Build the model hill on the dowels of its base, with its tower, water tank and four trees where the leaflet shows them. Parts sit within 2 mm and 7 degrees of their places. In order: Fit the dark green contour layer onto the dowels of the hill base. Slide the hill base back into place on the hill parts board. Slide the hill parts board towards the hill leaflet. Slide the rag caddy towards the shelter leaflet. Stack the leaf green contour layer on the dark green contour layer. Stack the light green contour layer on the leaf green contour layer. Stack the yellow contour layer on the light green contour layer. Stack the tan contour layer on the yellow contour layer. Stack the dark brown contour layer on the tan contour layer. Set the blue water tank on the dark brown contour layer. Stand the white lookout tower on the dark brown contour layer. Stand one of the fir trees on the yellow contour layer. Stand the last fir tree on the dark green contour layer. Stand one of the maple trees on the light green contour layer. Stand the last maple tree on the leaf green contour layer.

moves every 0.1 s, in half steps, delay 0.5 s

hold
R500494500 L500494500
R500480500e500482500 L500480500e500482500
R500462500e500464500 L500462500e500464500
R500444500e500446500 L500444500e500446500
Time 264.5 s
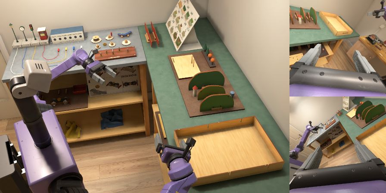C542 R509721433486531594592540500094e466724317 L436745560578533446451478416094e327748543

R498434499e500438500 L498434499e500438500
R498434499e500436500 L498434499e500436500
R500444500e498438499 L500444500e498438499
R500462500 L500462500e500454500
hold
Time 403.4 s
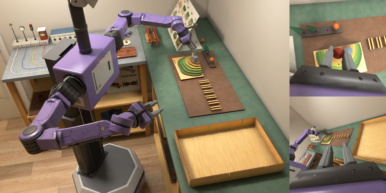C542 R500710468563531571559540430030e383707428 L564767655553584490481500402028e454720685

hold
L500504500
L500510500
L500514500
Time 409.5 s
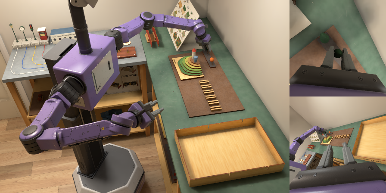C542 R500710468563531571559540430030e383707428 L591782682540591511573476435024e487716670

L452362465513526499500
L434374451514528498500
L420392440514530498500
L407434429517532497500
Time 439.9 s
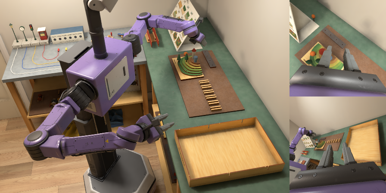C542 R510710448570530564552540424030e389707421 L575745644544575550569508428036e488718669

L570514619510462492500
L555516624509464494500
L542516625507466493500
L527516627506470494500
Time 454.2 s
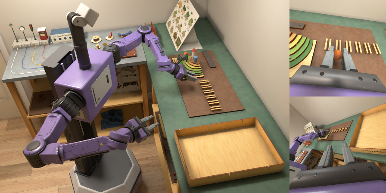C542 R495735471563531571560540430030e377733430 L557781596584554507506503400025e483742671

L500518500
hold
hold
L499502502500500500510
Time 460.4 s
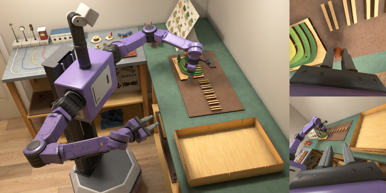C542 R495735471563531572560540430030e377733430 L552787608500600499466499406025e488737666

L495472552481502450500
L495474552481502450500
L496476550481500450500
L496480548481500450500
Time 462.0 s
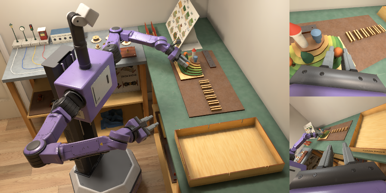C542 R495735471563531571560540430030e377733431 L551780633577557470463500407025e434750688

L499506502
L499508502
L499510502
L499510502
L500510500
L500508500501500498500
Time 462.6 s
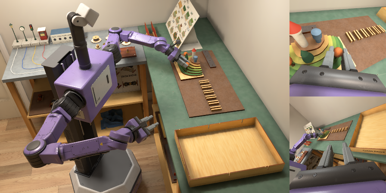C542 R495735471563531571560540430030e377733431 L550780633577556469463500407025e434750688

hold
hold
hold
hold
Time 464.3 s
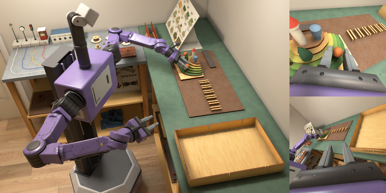C542 R495735471563531571560540430030e377733431 L550783633577556470463501407033e433751688

L453452521
L450430524
L462410526
L477394525
L491384528
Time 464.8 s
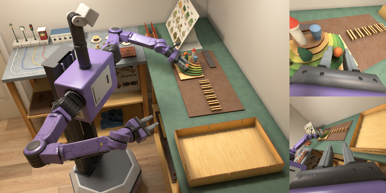C542 R495735471563531571560540430030e377733431 L550782633577556470463501407033e431750688

L500380536
L504380547e520486503
L508382557500502500527e521486506
L509392563e528482504
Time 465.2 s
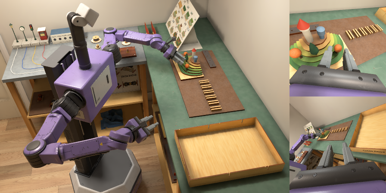C542 R495735471563530572560540430030e377733431 L543772637577556470463501407033e424750687

L512404563e526488505
L511422554e525490504
L509442543e520488503
L506462528
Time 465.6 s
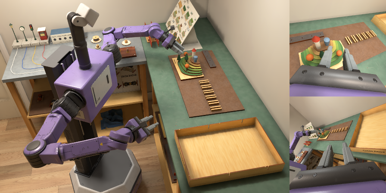C542 R495735471563530572560540430030e377732431 L542755642577556470463501407033e426749688

hold
L501492506
hold
hold
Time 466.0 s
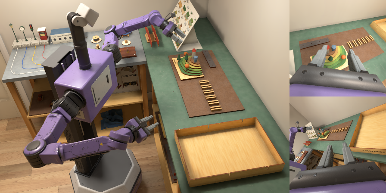C542 R495735471563531571560540430030e377733431 L544741652577556469463501407060e430747688

hold
hold
hold
hold
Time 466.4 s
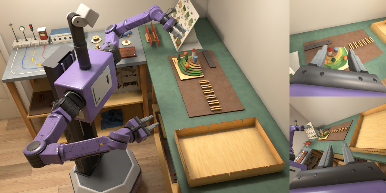C542 R495735471563531571560540430030e377733431 L545737654577556469463501407060e430746689

hold
hold
hold
hold
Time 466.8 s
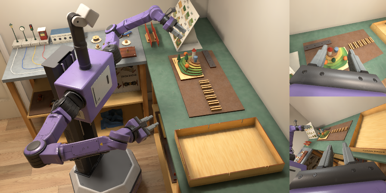C542 R495735471563531571560540430030e377733431 L545737654577556469463501407060e430746689

hold
hold
hold
hold
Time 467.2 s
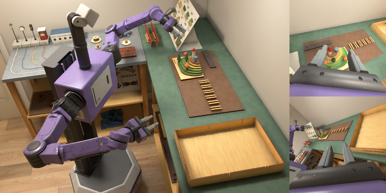C542 R495735471563531571560540430030e377733431 L545737654577556469463501407060e430746689

done
